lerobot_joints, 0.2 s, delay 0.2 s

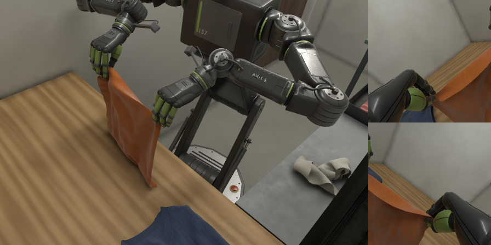R joints 67 56 -63 140 31 -86 77, 459 -165 288, 37 10 -92, 93 -2 37, 0, tips 16 41 125, 22 51 126, 5 47 126, -12 47 122, -28 49 109. L joints 82 47 -79 126 37 -66 68, 503 78 288, 33 -17 -93, -88 30 -37, 0, tips 16 -41 125, 22 -54 127, 4 -52 125, -13 -47 122, -27 -49 109. Torso joints 445. Base. Camera 1126 504 964, -65 -36 -67, -57 81 11
{"right_j1.pos": 66.9, "right_j2.pos": 56.3, "right_j3.pos": -62.7, "right_j4.pos": 139.7, "right_j5.pos": 31.2, "right_j6.pos": -85.6, "right_j7.pos": 76.8, "right_grip.pos": 0, "right_thumb_x.pos": 15.6, "right_thumb_y.pos": 41.0, "right_thumb_z.pos": 125.1, "right_index_x.pos": 21.7, "right_index_y.pos": 50.6, "right_index_z.pos": 125.8, "right_middle_x.pos": 5.5, "right_middle_y.pos": 47.1, "right_middle_z.pos": 125.5, "right_ring_x.pos": -12.3, "right_ring_y.pos": 47.0, "right_ring_z.pos": 121.6, "right_little_x.pos": -27.8, "right_little_y.pos": 48.6, "right_little_z.pos": 109.2, "left_j1.pos": 82.1, "left_j2.pos": 46.9, "left_j3.pos": -79.3, "left_j4.pos": 125.5, "left_j5.pos": 37.2, "left_j6.pos": -65.9, "left_j7.pos": 68.0, "left_grip.pos": 0, "left_thumb_x.pos": 15.6, "left_thumb_y.pos": -40.9, "left_thumb_z.pos": 124.8, "left_index_x.pos": 21.8, "left_index_y.pos": -53.8, "left_index_z.pos": 126.5, "left_middle_x.pos": 4.1, "left_middle_y.pos": -52.2, "left_middle_z.pos": 125.4, "left_ring_x.pos": -12.8, "left_ring_y.pos": -46.9, "left_ring_z.pos": 121.8, "left_little_x.pos": -27.1, "left_little_y.pos": -48.6, "left_little_z.pos": 109.5, "t1.pos": 444.8, "forward.pos": 0.0, "left.pos": 0.0, "turn_left.pos": 0.0}

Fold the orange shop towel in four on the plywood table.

{"right_j1.pos": 64.0, "right_j2.pos": 55.8, "right_j3.pos": -64.3, "right_j4.pos": 133.0, "right_j5.pos": 27.2, "right_j6.pos": -78.7, "right_j7.pos": 74.8, "right_grip.pos": 0, "right_thumb_x.pos": 19.9, "right_thumb_y.pos": 77.8, "right_thumb_z.pos": 105.1, "right_index_x.pos": 18.6, "right_index_y.pos": 29.6, "right_index_z.pos": 116.1, "right_middle_x.pos": 5.5, "right_middle_y.pos": 36.6, "right_middle_z.pos": 119.7, "right_ring_x.pos": -12.3, "right_ring_y.pos": 47.0, "right_ring_z.pos": 121.6, "right_little_x.pos": -27.7, "right_little_y.pos": 48.6, "right_little_z.pos": 109.2, "left_j1.pos": 79.5, "left_j2.pos": 43.8, "left_j3.pos": -80.7, "left_j4.pos": 118.0, "left_j5.pos": 34.3, "left_j6.pos": -61.1, "left_j7.pos": 66.3, "left_grip.pos": 0, "left_thumb_x.pos": 19.7, "left_thumb_y.pos": -77.1, "left_thumb_z.pos": 105.0, "left_index_x.pos": 18.4, "left_index_y.pos": -30.5, "left_index_z.pos": 115.3, "left_middle_x.pos": 4.9, "left_middle_y.pos": -41.6, "left_middle_z.pos": 119.8, "left_ring_x.pos": -12.8, "left_ring_y.pos": -46.8, "left_ring_z.pos": 121.8, "left_little_x.pos": -27.0, "left_little_y.pos": -48.6, "left_little_z.pos": 109.5, "t1.pos": 446.1, "forward.pos": 0.0, "left.pos": 0.0, "turn_left.pos": 0.0}
